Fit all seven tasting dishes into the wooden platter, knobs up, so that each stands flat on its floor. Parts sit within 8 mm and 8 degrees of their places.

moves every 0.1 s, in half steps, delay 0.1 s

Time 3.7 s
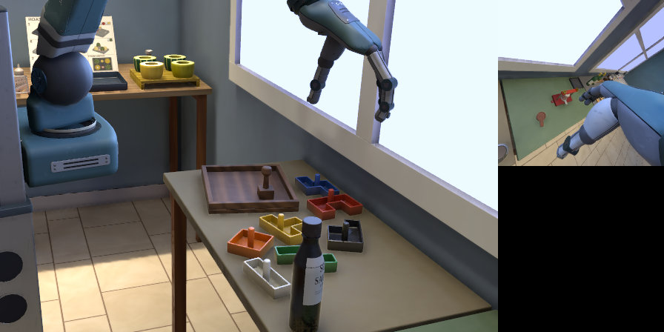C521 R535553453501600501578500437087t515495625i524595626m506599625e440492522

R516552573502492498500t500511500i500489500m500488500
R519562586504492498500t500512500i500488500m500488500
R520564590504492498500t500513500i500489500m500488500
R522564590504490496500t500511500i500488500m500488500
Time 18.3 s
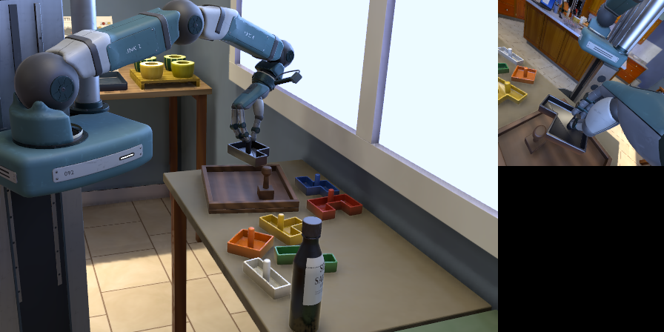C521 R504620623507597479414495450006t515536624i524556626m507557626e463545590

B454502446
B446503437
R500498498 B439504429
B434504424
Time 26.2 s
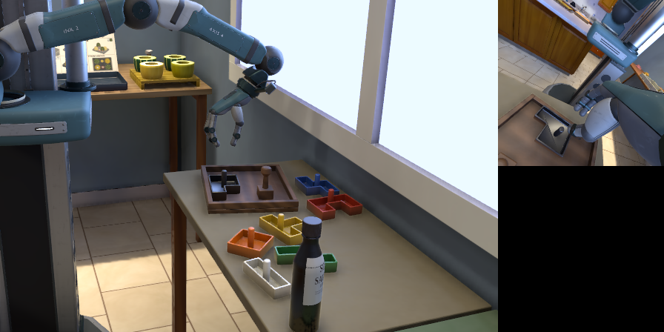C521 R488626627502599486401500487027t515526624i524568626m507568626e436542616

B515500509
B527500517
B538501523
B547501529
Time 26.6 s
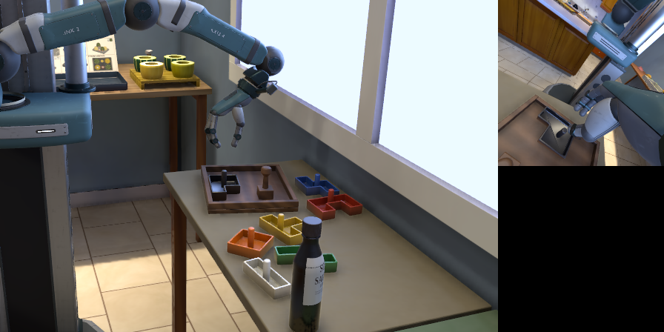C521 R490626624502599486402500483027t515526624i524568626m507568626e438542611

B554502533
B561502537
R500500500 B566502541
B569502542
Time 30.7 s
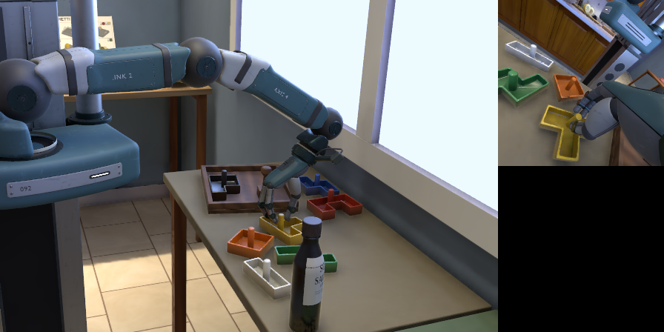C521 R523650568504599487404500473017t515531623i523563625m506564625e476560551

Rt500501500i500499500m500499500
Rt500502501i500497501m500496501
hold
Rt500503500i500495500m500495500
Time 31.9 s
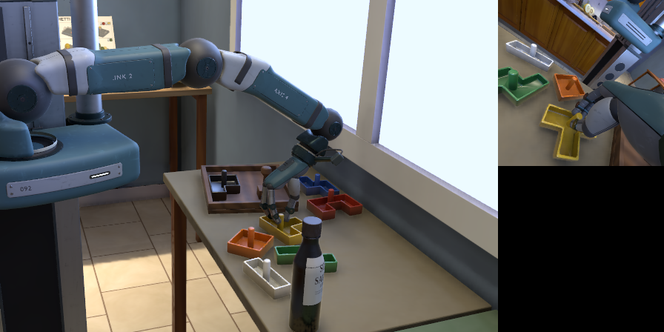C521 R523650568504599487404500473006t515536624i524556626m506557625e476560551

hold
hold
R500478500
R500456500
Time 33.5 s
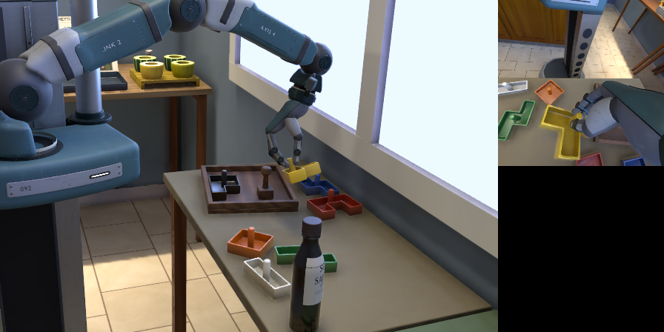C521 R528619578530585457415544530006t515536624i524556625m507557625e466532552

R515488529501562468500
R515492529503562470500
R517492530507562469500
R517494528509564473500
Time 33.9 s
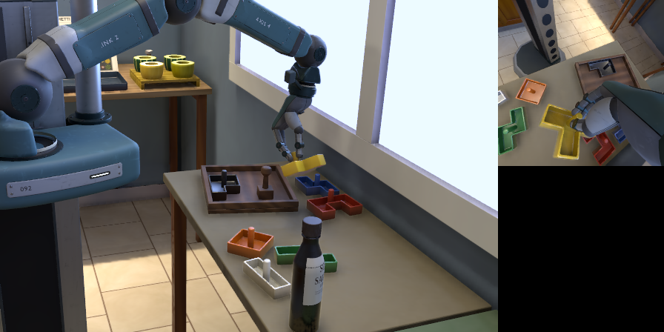C521 R531617583527580446443558558006t515536624i524556625m506557625e465529553

R517496526511564475500
R517498526514564476500
R515498527516564478500
R515502527518564480500
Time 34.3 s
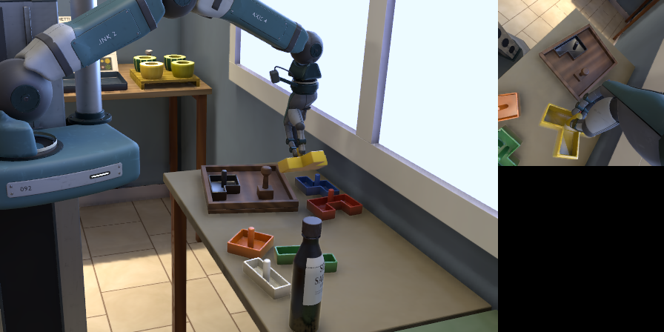C521 R534617589513581443492558581006t516536624i524556625m506557625e463526552

R517502526522564481500
R517504524524562481500
R517506522526562483500
R514506521529562487500
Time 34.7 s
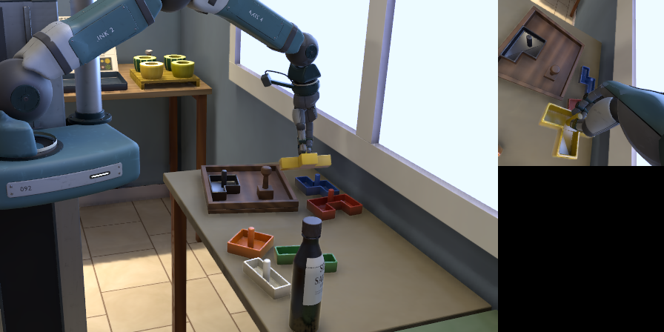C521 R537618595500589454536542583006t516536624i524556625m506556625e461522551

R514506521531562489500
R514508521533560488500
R514508521535558490500
R514508521537556492500
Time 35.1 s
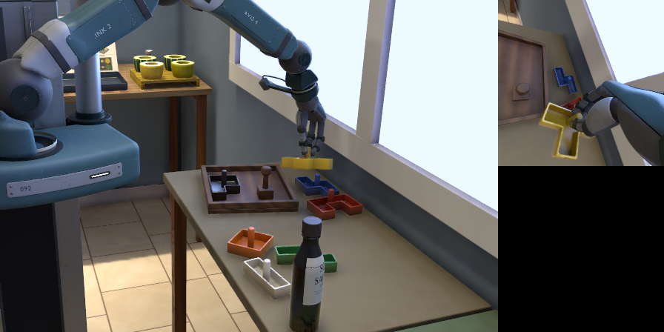C521 R540620600492597478572521567006t516536624i524556625m506556625e460520550

R512508519540554494500
R512508517540550494500
R509504513532538497500
R505504510522526498500
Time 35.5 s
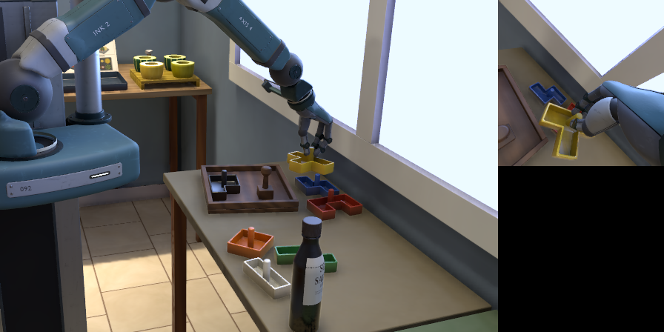C521 R543622605494600507591503541006t516536624i524556625m506556625e459518549

R502502504512514499500
hold
hold
hold
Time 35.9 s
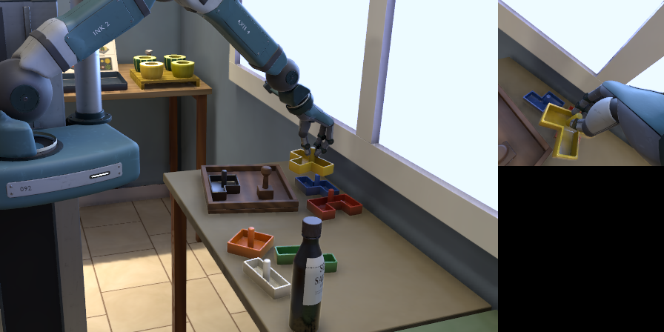C521 R543622606495599512594501535006t516536624i524556625m506556625e459518549

B498500499
B493500495
B484500489
R498498502 B475500483
B466501478
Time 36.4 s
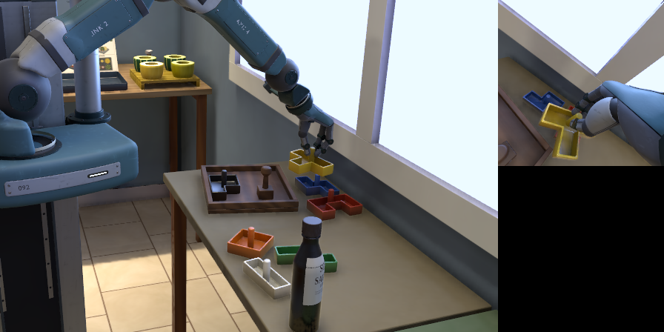C521 R543622606495599513594501534006t516536624i524556625m506556625e457518552

R498498500 B459501473
R500498498 B452501469
B446502465
B440502460
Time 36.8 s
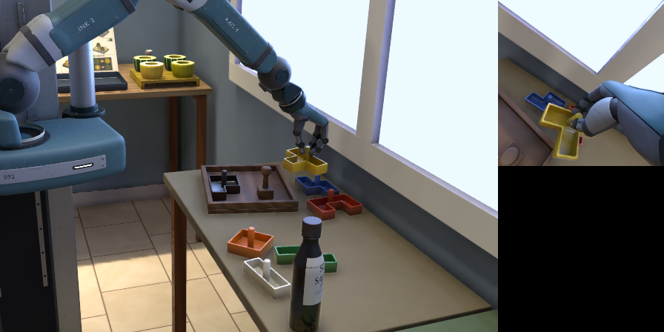C521 R539622608496599513596501527006t516536624i524556625m506556625e451518559

B435503457
B431503455
R500498500 B428503453
B426503453
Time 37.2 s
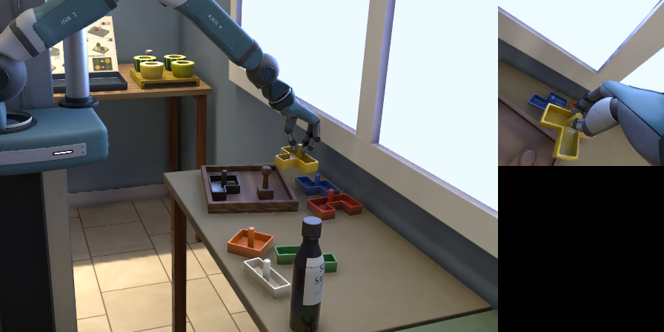C521 R534622612498599513599501513006t516536624i524556625m506556625e438518578

B426503451
B426504451
B427504451
B430503454
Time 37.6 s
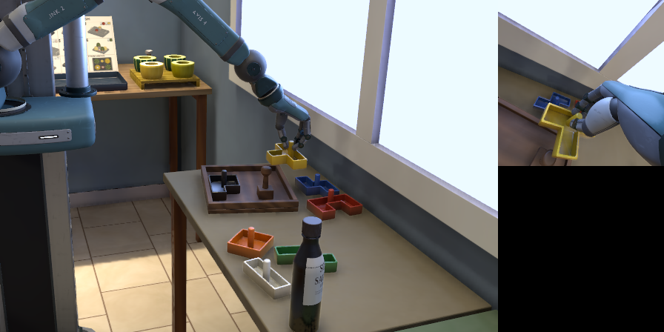C521 R530622617499599513600501501006t516536624i524556625m506556625e432518592

B434503458
R500500498i498493498m500496498 B438503460
B443502463
B449502468
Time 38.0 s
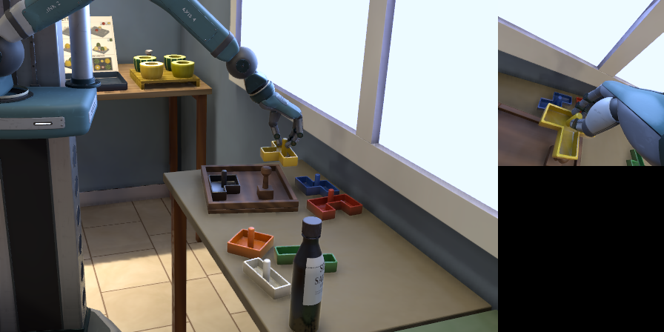C521 R526622622501599513599501486006t516536624i524556626m506556625e424518615

B456502471
B464501476
B472501484
R500498502 B480501488
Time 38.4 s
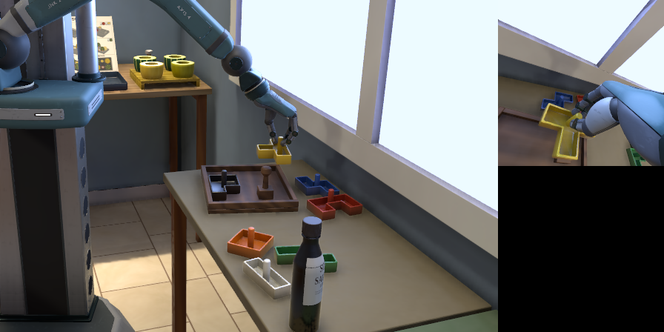C521 R524622626502599513598501479006t516536624i524556626m506556625e422518625

B489501492
hold
hold
hold
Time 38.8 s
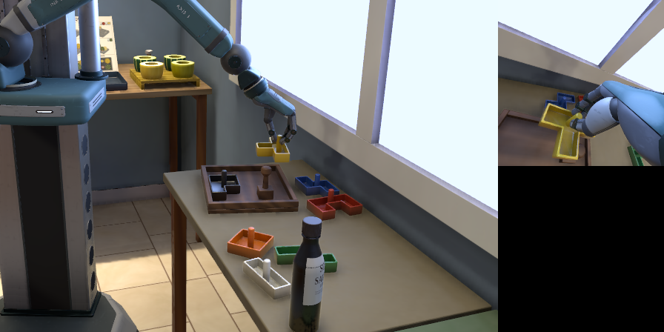C521 R524622628502599513597501477006t516536624i524556626m506556625e422518628

hold
hold
hold
hold
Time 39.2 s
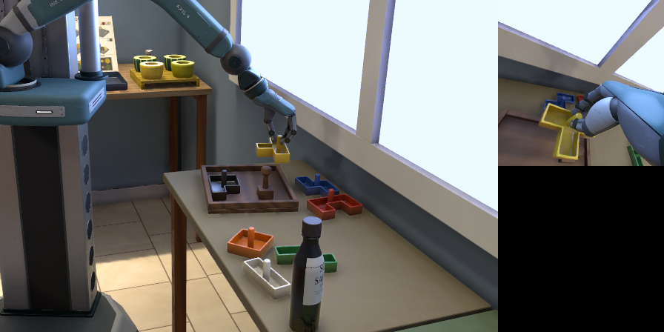C521 R524622627502599513597501477006t516536624i524556626m506556625e422518627

hold
R500516500498498500500 B500500500
R500536498
R500558498496496500500
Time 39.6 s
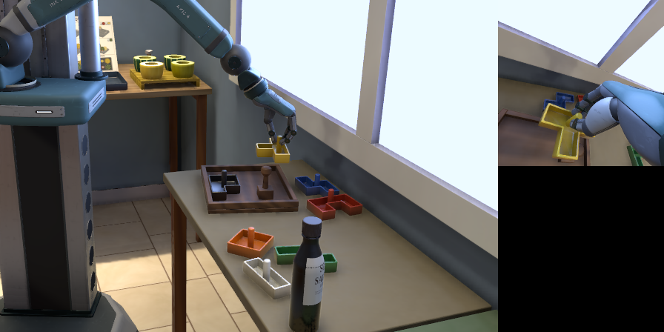C521 R523625627502599513598501478006t516536624i524556626m506556625e423520627

R500570498496494502500
R500564500
R500546500498498500500
R500522498
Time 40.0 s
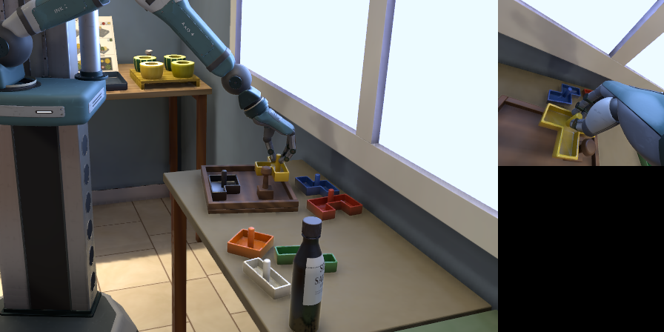C521 R524636627500599511598502481006t516536624i524556626m506556625e427527627

hold
hold
hold
hold
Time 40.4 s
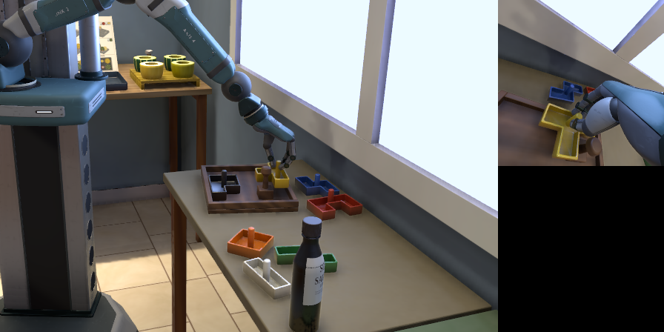C521 R524639627501599510598501481006t516536624i524556626m506556625e428528627

R500500502500498500500
R500504502498498498500
R498512500
R498520500
R500524500
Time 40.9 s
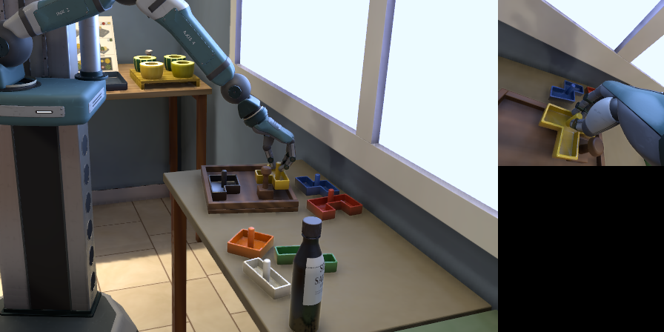C521 R524642627501600510598500482006t516536624i524556626m506556625e429530627

R502524500m500497499
R502520498
R500516498
R500510500
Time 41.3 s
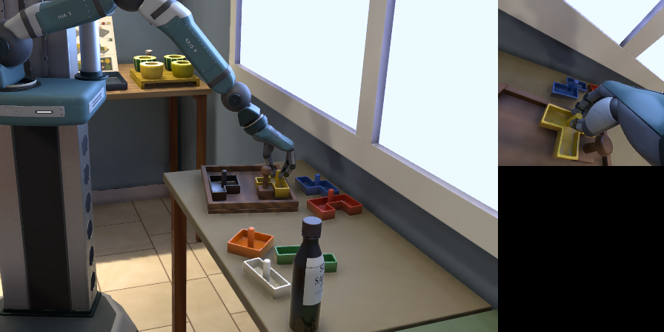C521 R524646627501600509598500482006t516536624i524556626m506557625e430533627

R500506500
R500502500
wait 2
Rt500506498i499496498m500498499
Rt501500500i500499500m500499500
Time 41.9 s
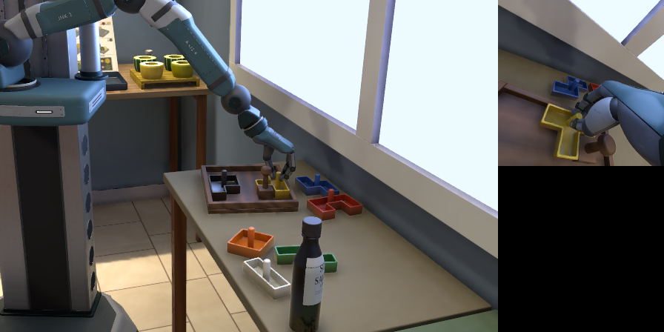C521 R524647627502600509598500482007t516535624i524557626m506557625e431534627

Rt500498500i500502500m500502500
Rt500496500i500504500m500505500
Rt500494500i500509500m500508500
Ri500508500
R500500500t500498500i500504500
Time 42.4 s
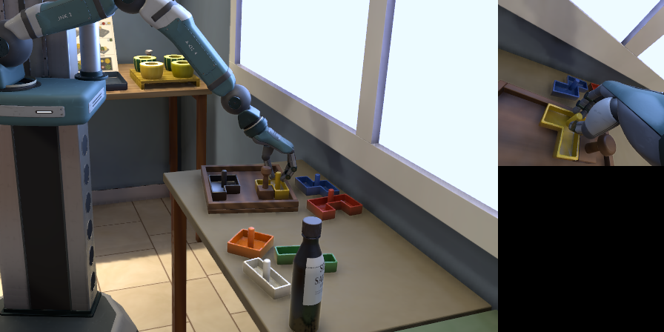C521 R524647627502600509598500482020t516529624i524565626m506564625e431534627

Rm500501500
R500490500t500497500i500502500m500503500
R500472500m500503500
R498448500
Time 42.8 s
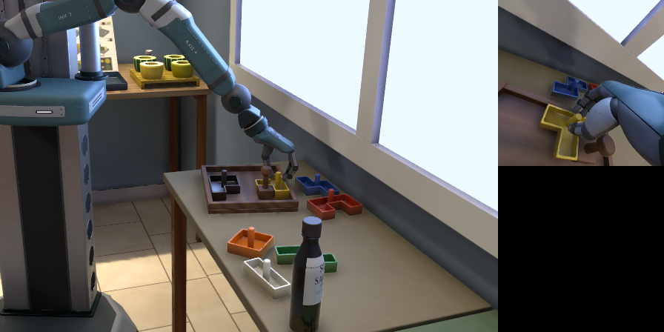C521 R524645627502600509598500482025t515527624i524567626m506567625e430532627

R498426498
R494422483500502500500
R489430455498506500500
R482454428498510500500
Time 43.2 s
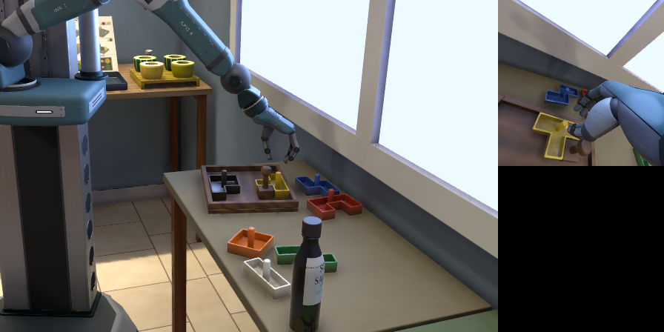C521 R523631623502600509598500480027t515526624i524568626m506568625e425523625

R478478408498512502500
R475496398496512502500
R474500394496512502500
R474500392496512500500
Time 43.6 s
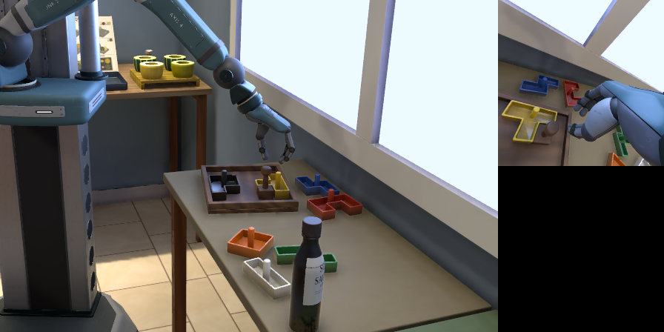C521 R518628603502600507596500472027t515526624i524568626m506568625e422520617

R474500390496514500500
R474500392496514500500
R474500392496512502500
R474500392496512502500
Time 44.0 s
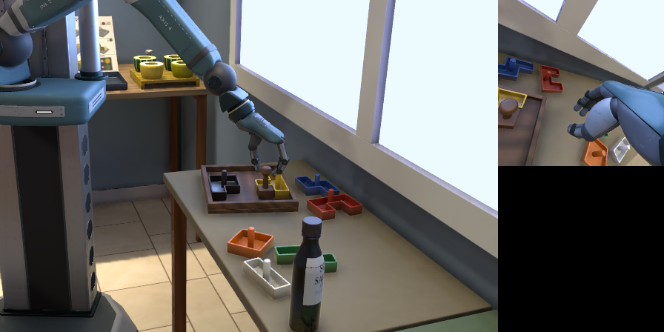C521 R513628581502600504593500463027t515526624i524568626m506568625e419520608

R474500392496512502500
R474500392496512500500
R472502390496512500500
R476518406496510502500
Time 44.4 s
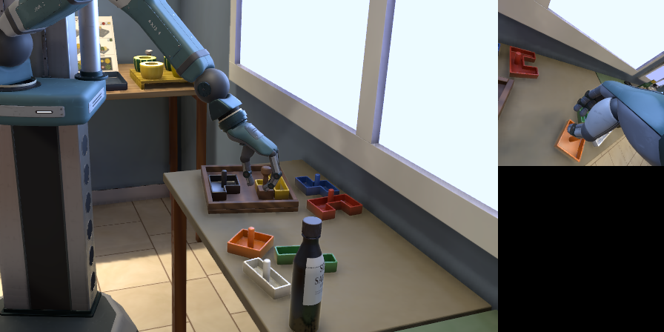C521 R508628559501600501589500455027t515526624i524568626m506568625e417522599

R482546430498508502500
R489560457
R494556479
R497536492498500498500
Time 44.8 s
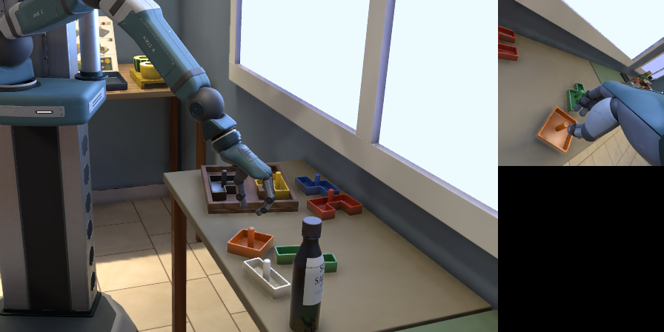C521 R506637549499600500587501451027t515526624i524568626m506568625e419528594

R498516498
R498504500
hold
hold
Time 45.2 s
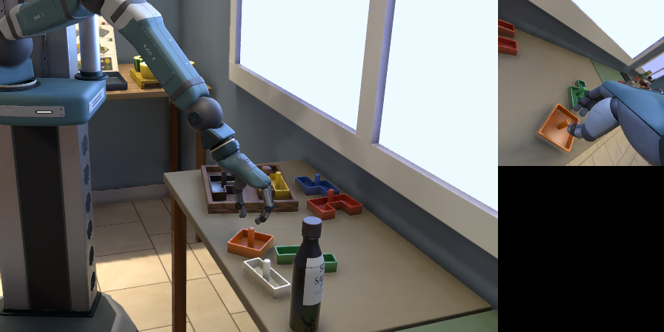C521 R505641549500600500587500451027t515526624i524568626m506568625e420531593

R500512500
R500526500t500501500i500498500m500499500
R500536500t500505499i499496499m500498499
R500534500t500503500m500497500
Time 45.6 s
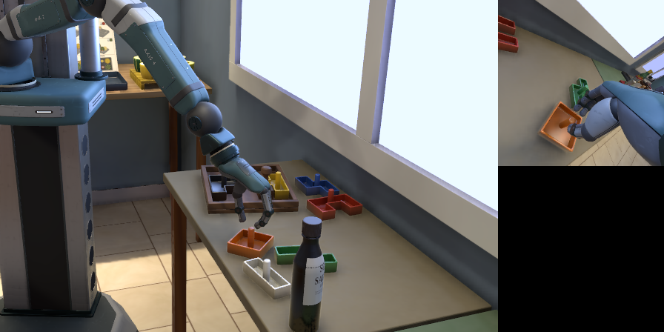C521 R506645549500600500587500451024t516527624i524566626m506567625e421534592

R498532500t500504499i500497499m500498499
R500526500t500507498i500496499m500497499
R500516500t500501500i500501500m500499500
Rt500503500i500499500m500498500
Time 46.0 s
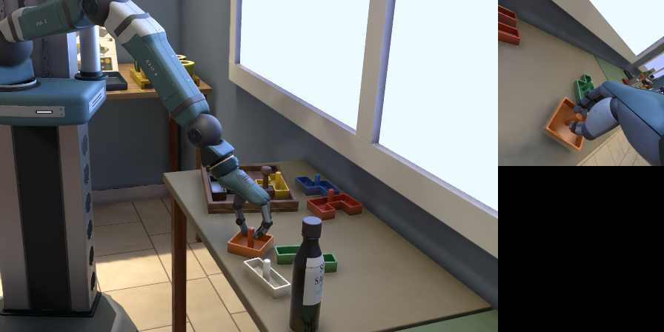C521 R506651549500600500587500451015t516533623i524562625m506564624e422538592

Rt500506498i500497499m500496499
Rt500499500i500501500m500500501
Rt500501500i500499500m500499500
Rt500504499i499498500m500498499
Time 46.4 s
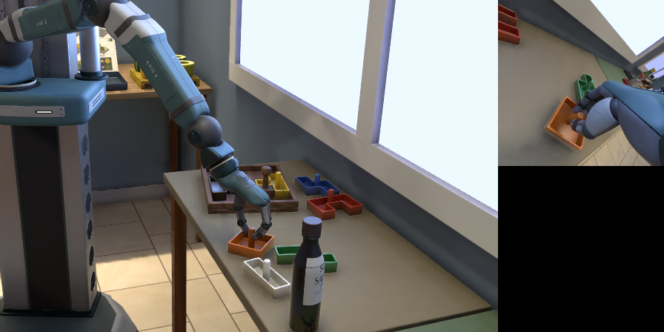C521 R506651549500600500587500451011t516535623i523561624m506561624e422538592

Rt501508498i499496499m500496498
Rt500499502i500498501m500497501
Rt500495502i501502501m500502501
Rt500499500i500501500m500501500
Rt500509497i500496498m500496498
Rt501511497i499494499m500494499
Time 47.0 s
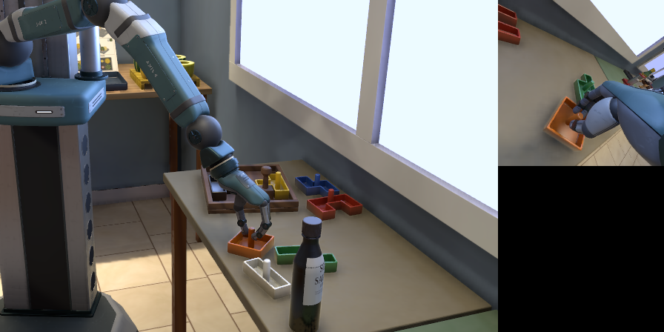C521 R506651549500600500587500451009t516536623i523560625m506560624e422538592

Rm500495499
Ri499495499
Rm499495498
Rt501509497
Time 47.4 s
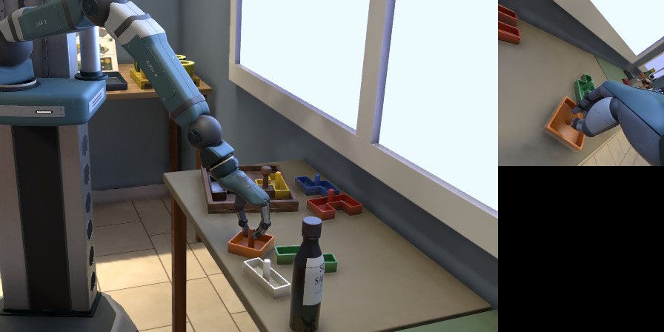C521 R506650549500600500587500451007t516537623i523559625m506559625e422538592

hold
hold
R500480500
R500458500
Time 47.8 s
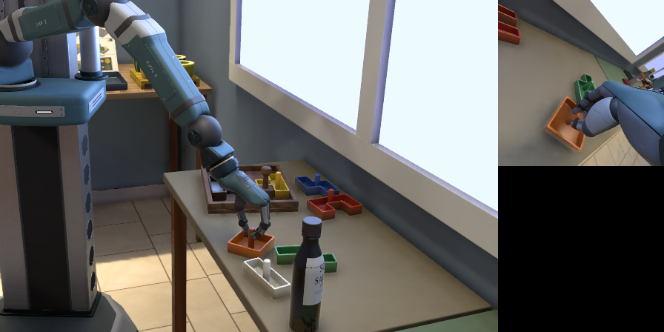C521 R505650549500600500587500451006t516537623i523559625m506558624e422537592

R500430500
R498416500
R498406502
R497410512
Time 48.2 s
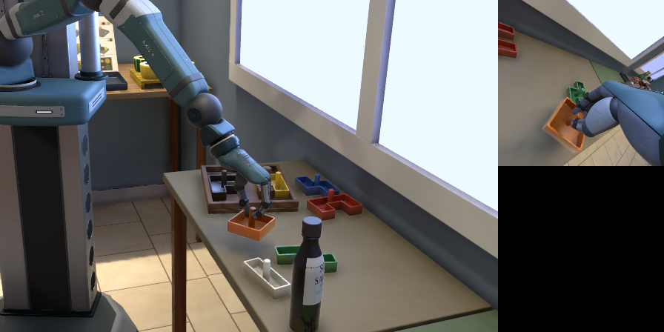C521 R505634549500600500587500451006t516537623i523559625m506558624e418526594

R492426541502496500500
R486450574500490500500
R480474597500486500500
R477492607500484500500
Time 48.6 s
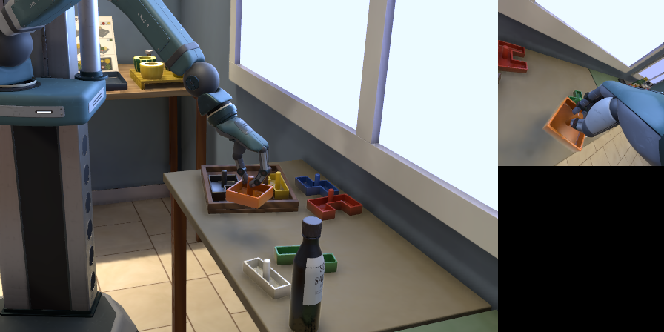C521 R503622562501600499590499456006t516537623i523559625m506558624e413515602

R478500609500484500500
R478500611500484500500
R478498613500482500500
R478500613500482500500t500508498
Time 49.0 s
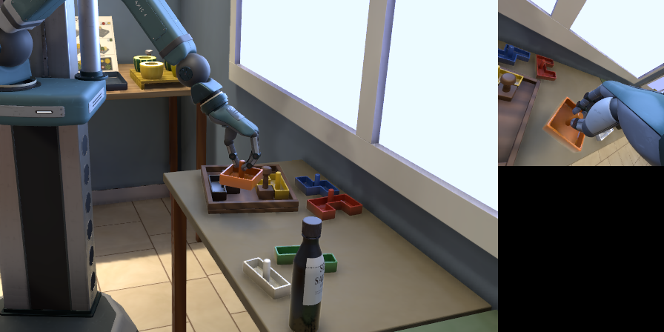C521 R498622584501600499595499468006t516537623i523559625m506558624e410508611

R478500613500482500500
R478500613502480500500
R478498613500480500500
R478498615500480500500
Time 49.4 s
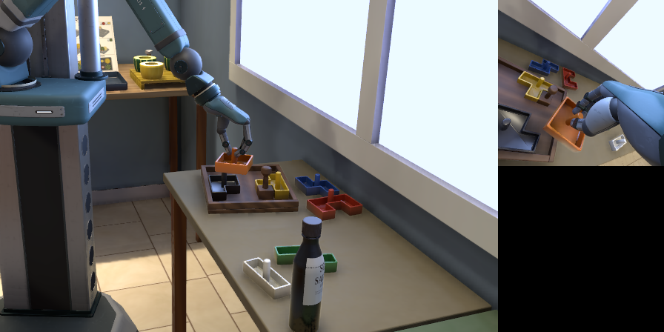C521 R493622607502600499598498481006t516537624i523559625m506558624e407503620

R478500615500478500500
R478500613500478500500
R478500613502478500500
R478500613502478500500
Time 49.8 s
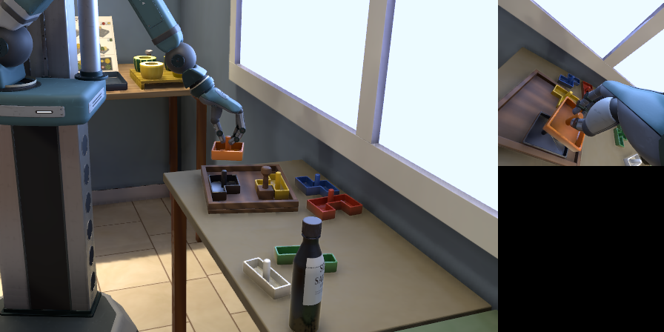C521 R489622626502600499600498495006t516537624i523559625m506558624e406501627

R481514603500480500500t500509497i499495498
R483532584500482500500
R490552555
R495562527502496500500
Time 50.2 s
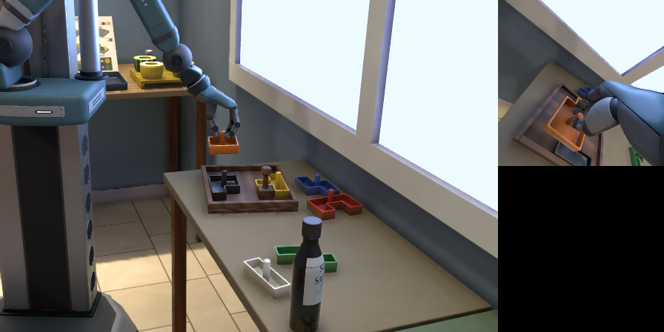C521 R485628646502600500600498509006t515537624i523558625m506558625e408503636

R497558510
R498546504
R498526502
hold
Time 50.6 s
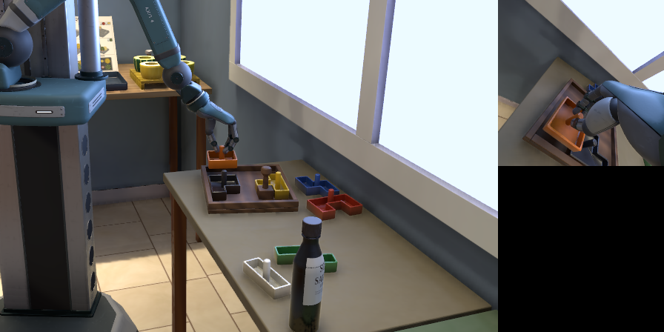C521 R485638647502600500600498509006t515537624i523558625m506558625e414509637

hold
R500498500
hold
R502502500498498500500
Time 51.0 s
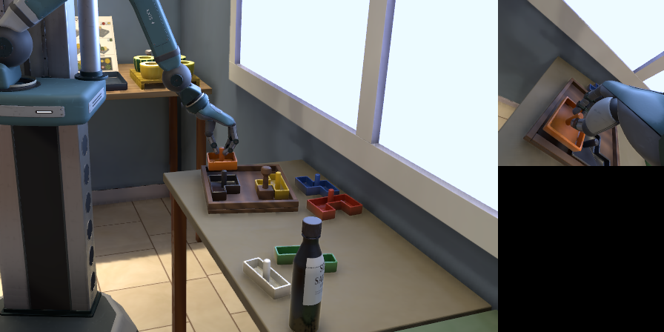C521 R485638647503600500600497509006t515537624i523558625m506558625e414509637

R502506500498498502500
R502508500498498504500
R500510500
R500514500
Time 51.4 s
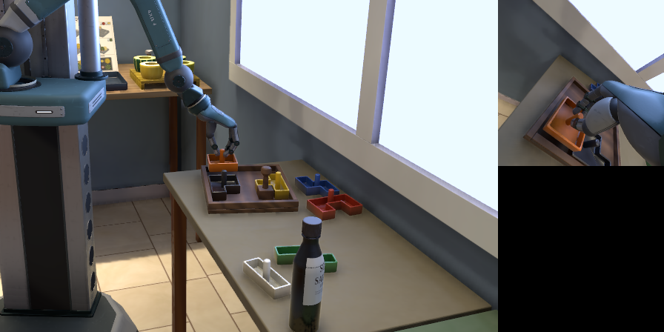C521 R486640647501600499599500511006t515537624i523558625m506558625e415510637

R500518500
R500522500
R498524500
R496522500
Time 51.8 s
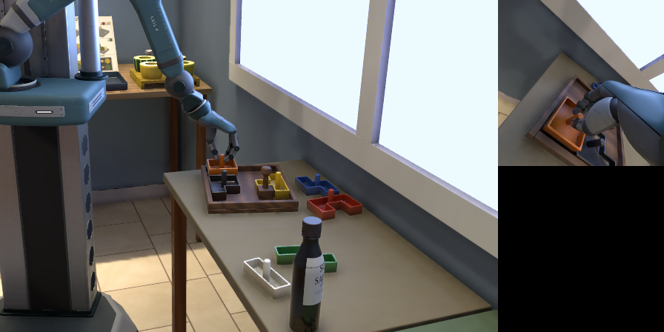C521 R485645647501600499599500511006t515537624i523558625m506558625e418513637

R496516500
R498512500
R500508500
hold
